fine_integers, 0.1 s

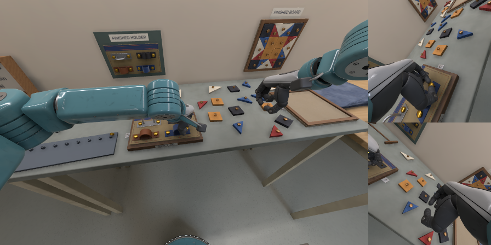R 473 -309 132, 0 0 -100, 100 0 0, 4, tips 18 33 107, 18 61 108, 6 44 74. L 503 -65 37, 0 0 -100, -89 46 0, 3, tips 18 -33 107, 18 -58 108, 7 -45 63. Base. Head -9 46. Camera 206 -12 381, 69 -11 -72, -15 -99 0
47292,-30901,13163,-22229,-22172,-32,437,1789,3276,10652,1794,6067,10818,644,4360,7448,50346,-6455,3664,-16334,26831,11,322,1777,-3328,10659,1828,-5804,10797,662,-4495,6280,0,0,0,-1528,7978

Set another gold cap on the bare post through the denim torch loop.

47296,-30898,13167,-22229,-22173,-31,395,1802,3282,10652,1778,6047,10804,625,4305,7411,50247,-6439,2764,-16325,26833,11,0,1795,-3799,10424,1928,-5304,10497,662,-4445,6342,2,3,0,-1537,7978
